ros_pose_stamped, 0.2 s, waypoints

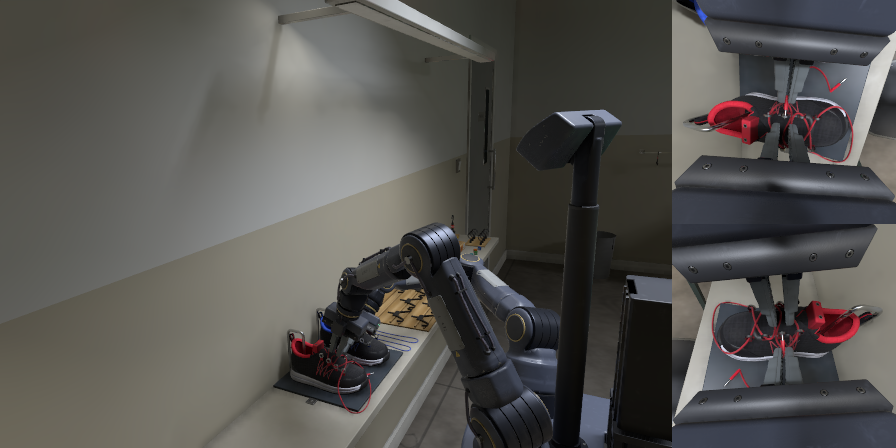R 542 -58 86, 25 68 -69, 94 0 34, 4. L 534 -6 109, 34 -4 -94, -94 0 -34, 12. Base. Camera -27 975 719, 47 -85 -23, -88 -48 -4
right_pose: {position: {x: 0.5420, y: -0.0579, z: 0.0857}, orientation: {x: -0.603, y: -0.692, z: -0.370, w: 0.141}}
right_gripper: {position: 0.0036}
left_pose: {position: {x: 0.5341, y: -0.0062, z: 0.1085}, orientation: {x: -0.693, y: 0.700, z: -0.137, w: 0.108}}
left_gripper: {position: 0.0121}
base: {forward: 0.0000, left: 0.0000, turn_left: 0.000}

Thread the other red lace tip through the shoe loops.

right_pose: {position: {x: 0.5402, y: -0.0499, z: 0.0889}, orientation: {x: -0.603, y: -0.692, z: -0.370, w: 0.141}}
right_gripper: {position: 0.0000}
left_pose: {position: {x: 0.5352, y: -0.0079, z: 0.1037}, orientation: {x: -0.693, y: 0.700, z: -0.138, w: 0.108}}
base: {forward: 0.0001, left: 0.0002, turn_left: 0.000}
